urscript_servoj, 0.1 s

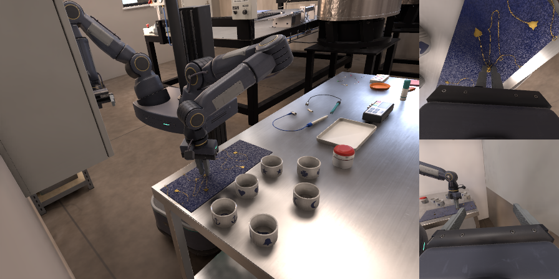R joints 16 32 -4 138 98 69 0, 387 -72 204, 48 88 -7, 88 -48 2, 110. L joints -97 -54 -109 114 104 -74 45, 324 387 21, -13 -5 -99, 35 -94 0, 10. Torso joints 448. Camera 853 898 545, -65 -58 -49, -61 78 -11
servoj([0.2746, 0.5548, -0.0725, 2.4079, 1.7022, 1.2032, 0.0023]) # right
rq_move(0) # right
servoj([-1.6882, -0.9460, -1.9090, 1.9983, 1.8187, -1.2940, 0.7822]) # left
rq_move(232) # left
set_torso([0.448])

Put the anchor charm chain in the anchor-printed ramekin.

servoj([-1.7281, -0.9657, -1.9294, 1.9347, 1.8796, -1.3634, 0.7422]) # left
rq_move(233) # left
